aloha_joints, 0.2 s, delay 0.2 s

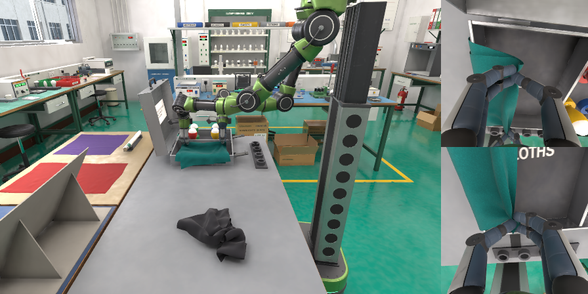R joints -21 10 93 39 -92 107, 484 10 109, 0 0 -100, 16 -99 0, 0, tips 0 -6 141, 12 7 144, -12 8 145. L joints -11 37 51 38 -76 105, 681 41 108, 0 1 -100, 16 -99 -1, 0, tips 0 3 140, 12 -6 143, -12 -6 144. Torso joints 715. Base. Camera 265 1320 634, 16 -91 -39, -99 -17 -1
[-0.187, 0.648, 0.893, 0.664, -1.326, 1.828, 0.00, 0.000, 0.003, 0.140, 0.012, -0.006, 0.143, -0.012, -0.006, 0.144, -0.371, 0.170, 1.626, 0.684, -1.608, 1.873, 0.00, 0.000, -0.006, 0.141, 0.012, 0.007, 0.144, -0.012, 0.008, 0.145, 0.715, 0.000, 0.000, 0.000]

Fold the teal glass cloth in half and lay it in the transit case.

[-0.303, 0.709, 0.616, 0.716, -0.968, 1.717, 0.00, 0.000, -0.012, 0.131, 0.012, 0.008, 0.136, -0.012, 0.009, 0.137, -0.214, 0.136, 1.519, 0.697, -1.597, 1.662, 0.00, 0.000, 0.012, 0.131, 0.012, -0.009, 0.136, -0.012, -0.008, 0.136, 0.715, 0.000, 0.000, 0.000]
